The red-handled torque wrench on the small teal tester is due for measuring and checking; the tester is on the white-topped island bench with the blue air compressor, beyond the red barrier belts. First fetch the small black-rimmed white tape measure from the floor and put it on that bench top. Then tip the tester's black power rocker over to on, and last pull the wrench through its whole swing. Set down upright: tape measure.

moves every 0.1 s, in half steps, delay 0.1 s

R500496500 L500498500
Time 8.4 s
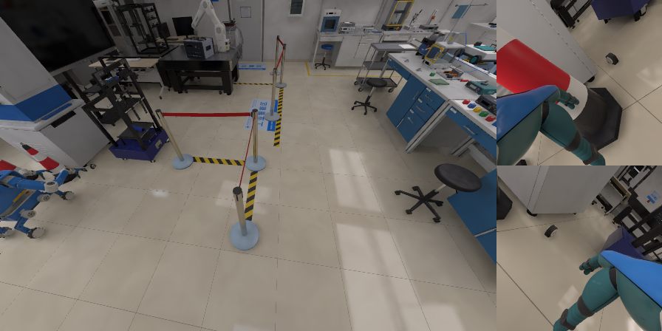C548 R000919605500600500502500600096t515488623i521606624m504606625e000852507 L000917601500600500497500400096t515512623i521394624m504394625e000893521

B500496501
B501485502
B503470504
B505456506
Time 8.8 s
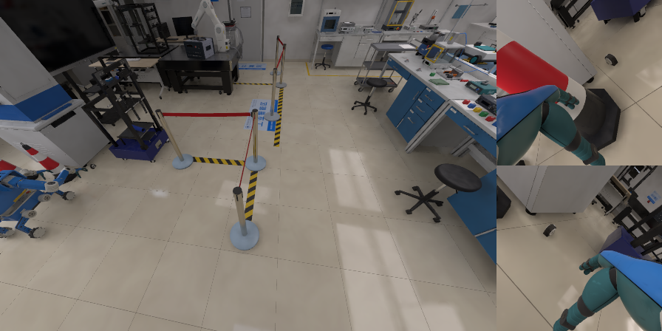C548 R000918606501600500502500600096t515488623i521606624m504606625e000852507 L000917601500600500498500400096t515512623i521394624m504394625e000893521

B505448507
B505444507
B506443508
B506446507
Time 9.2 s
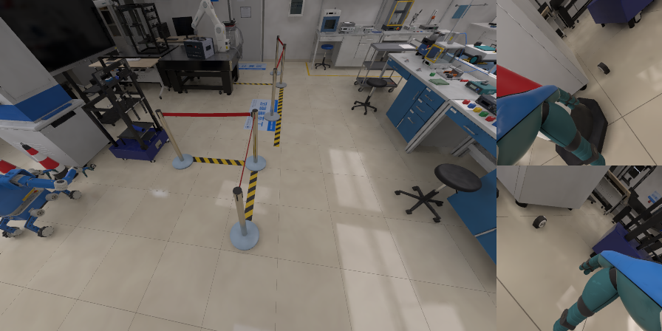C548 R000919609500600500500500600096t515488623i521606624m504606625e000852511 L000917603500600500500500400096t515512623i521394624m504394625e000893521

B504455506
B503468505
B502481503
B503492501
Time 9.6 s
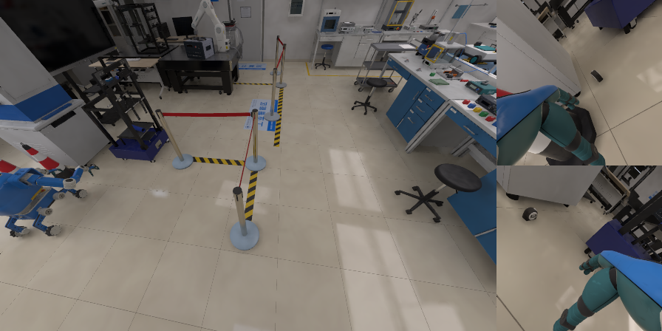C548 R000919613500600500498500600096t515488623i521606624m504606625e000852516 L000917604499600500502500400096t515512623i521394624m504394625e000893521

B508494501
L498498499 B517489502
B527481503
B536475505
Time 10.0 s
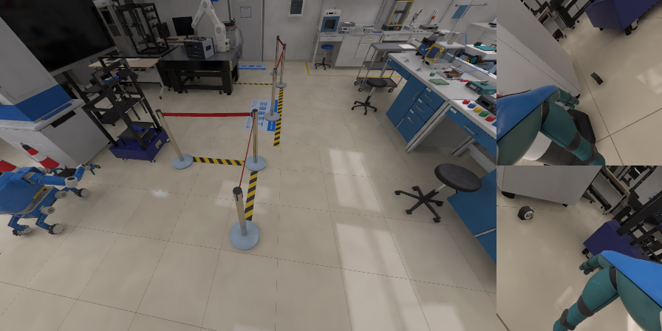C548 R000918619500600500498500600096t515488623i521606624m504606625e000852520 L000917609500600500502500400096t515512623i521394624m504394625e000893525

B543471506
B548468506
B552465507
B554464507
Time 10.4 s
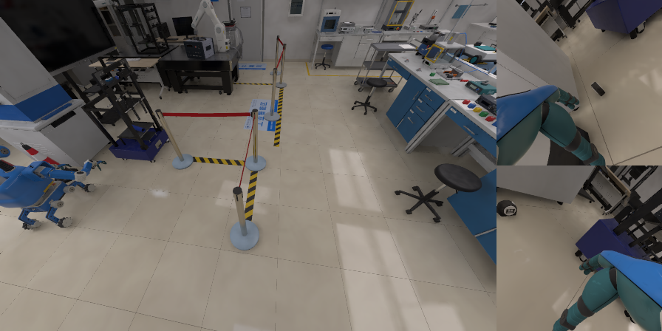C548 R000919640500600500496500600096t515488623i521606624m504606625e010852541 L000917628500600500504500400096t515512623i521394624m504394625e000893542

B554464507
B551466507
B547469507
B540473506
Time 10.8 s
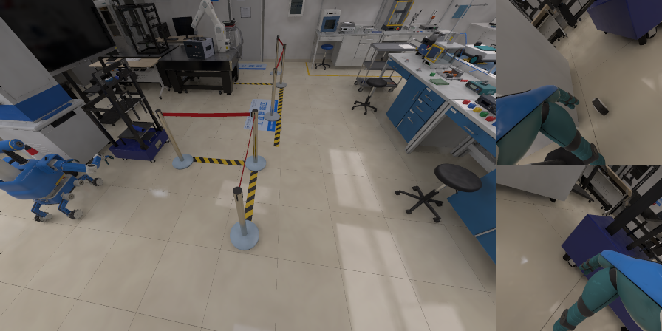C548 R000919665500600500494500600096t515488623i521606624m504606625e024852567 L000917651500600500506500400096t515512623i521394624m504394625e000893564

B532478504
B524483503
B515490502
hold
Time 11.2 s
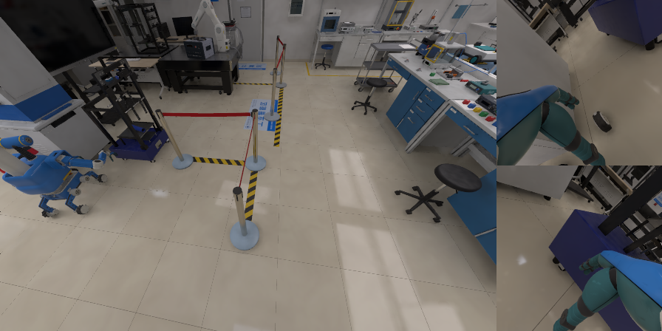C548 R000919680500600500492500600096t515488623i521606624m504606625e033852584 L000917664500600500507500400096t515512623i521394624m504394625e000893578

hold
hold
hold
hold
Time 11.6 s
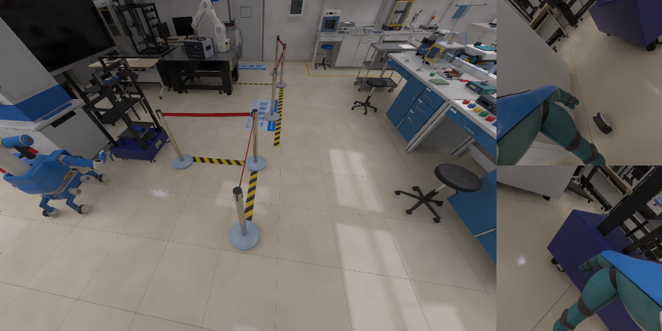C548 R000919680500600500492500600096t515488623i521606624m504606625e034852586 L000917665500600500508500400096t515512623i521394624m504394625e000893579

hold
R461504500505486495500t500508501i500493501m500492500 L513456506508506502500
R419512501511472490500t500512501i500488501m500488500 L528416510515512504500
R399514500513468489500t500507501i500493501m500489500 L536394514517516505500
R399514500513466489500t500505500i500496500m500495500 L534396513517516505500
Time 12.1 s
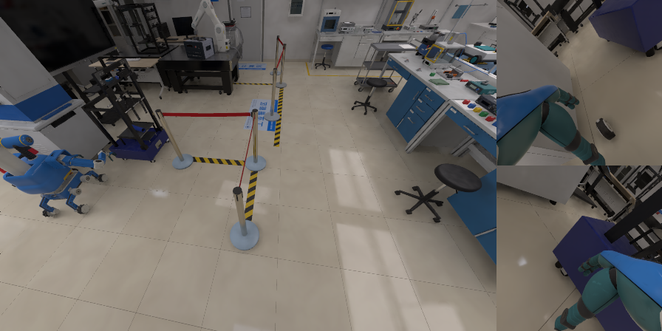C548 R000920680502600502486498599093t515493624i521600625m504602625e032855587 L000911666499600503505503400096t515512623i521394624m504394625e000892582

R402514501513466489500t500504500i500498500m500499500 L534396513517514505500
R400514502513466489500t500512501i500492501m500498500 L534396513519514505500
R401514500513466489500t500504500i500498500 L534396513517516505500e514476570
R401516498511466489500t500497500i500501500m500499500 L534398513517516505500e516472573
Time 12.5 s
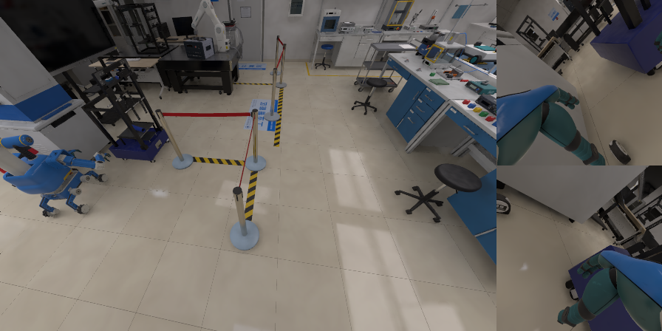C548 R000924681509599514459491591075t515503625i521592626m504594625e024865593 L000887670496598518492518402096t515512623i521394624m504394625e000890594

R401516500511466489500i500503499 L534396513517516505500e521468576
R402516501513466489500m500501500 L534396511519514505500
R405516499513466489500 L532398513517514505500
R403514499513466491500 L534398513517516505500
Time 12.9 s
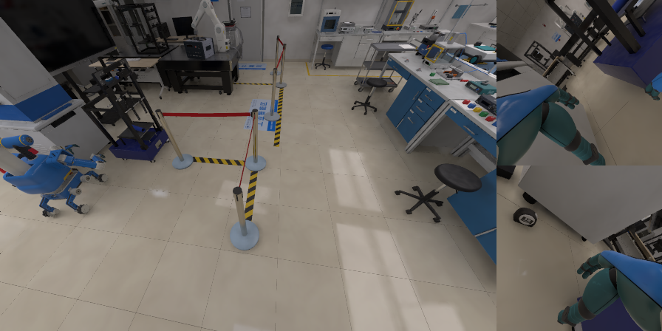C548 R000928682513596525438488577077t515501625i521593625m504593625e016872600 L000866673495595531481530406096t515512623i521394624m504394625e000884610

R402516501513466491500 L534396513519516505500
R402516501513466489500 L532402511517514505500
R403516499511468489500 L519438507510508503500
R403514499511468489500e445508549 L506476502504504499500
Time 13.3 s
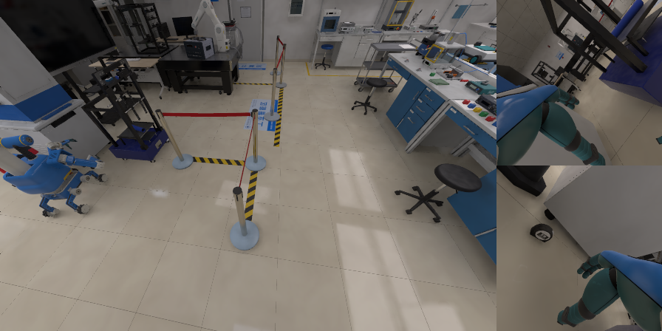C548 R000932682512592537420487558078t515500625i521593625m504593625e005877608 L000845676496590543470540414096t515512623i521394624m504394625e000874624

R405516499513466489500
R404516501513466489500
R404516501511466490500
R402514501511466490500
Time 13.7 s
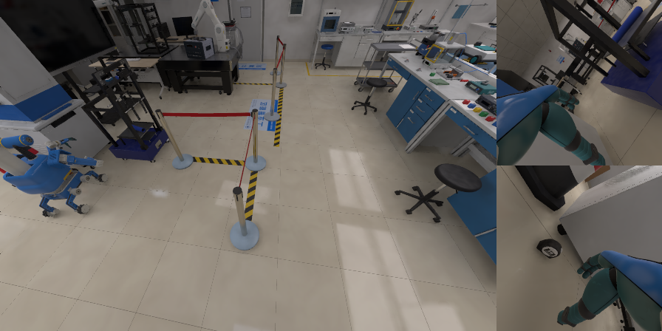C548 R000935683510587548407490537078t515500625i521593625m504593625e000879618 L000843677497589545468542415096t515512623i521394624m504394625e000873626

R404516501513466489500
R405516499513466489500
R405516499513466489500
R411514501511468490500
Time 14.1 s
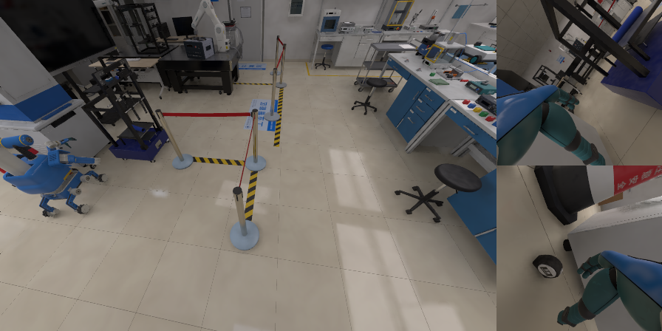C548 R000939684504582557401496512078t515500625i521593625m504593625e000878627 L000843677497589545468542415096t515512623i521394624m504394625e000873626

R442508501506480493500
R477500500502492499500
hold
hold
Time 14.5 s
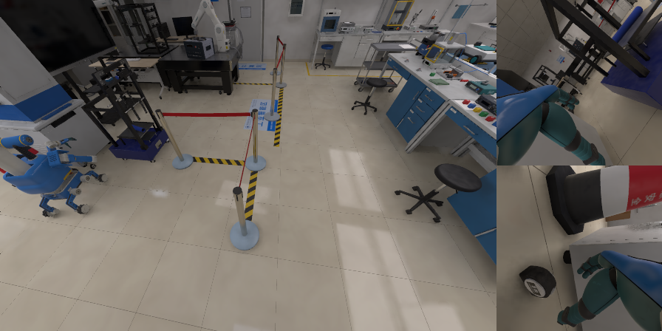C548 R000941684499579562400501497078t515500625i521593625m504593625e000875632 L000843677497589545468542415096t515512623i521394624m504394625e000873626

hold
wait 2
R502496499 L500494500
hold
R500496500
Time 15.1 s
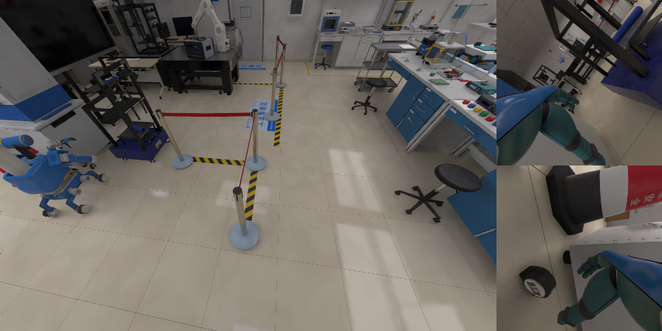C548 R000941684498579562400500497078t515500625i521593625m504593625e000875632 L000842677497589545468542415096t515512623i521394624m504394625e000873626

hold
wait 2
R498540499t500510500i500488500m500488500
R498578499
R499584498t500510500i500488500m500488500
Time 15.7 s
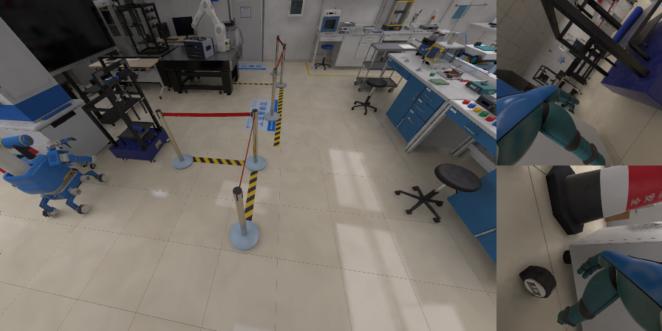C548 R000944684498579562400500497073t515502625i521590625m504591625e000876631 L000842677497589545468542415096t515512623i521394624m504394625e000872626

R498562499t500509500i500488500m500488500
R500552500t500509500i500488500m500488500
R500546500t500509500i500488500m500488500
R500528500t500510500i500489500m500488500
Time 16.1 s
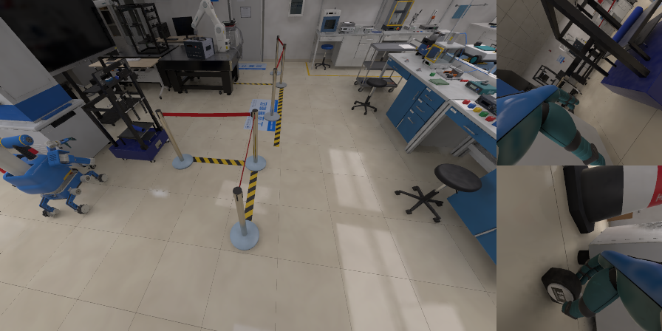C548 R000959684498579562400500497043t515515625i521573625m504573626e000881626 L000842677497589545468542415096t515512623i521394624m504394625e000872626

Rt500511500i500495500m500494500
Rt500509500i500499500m500499500
Rt501511497i500493498m500497498
Rt502521493i499485495m500492496
